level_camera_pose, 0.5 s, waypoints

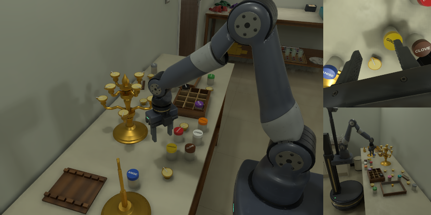R 1 603 689, 1 100 1, 85 -2 52, 58. Base. Camera 729, 0 57 82, 100 0 0
R500651422501600501585498552058 B500500500

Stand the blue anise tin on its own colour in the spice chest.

R475656392501600500579500561058
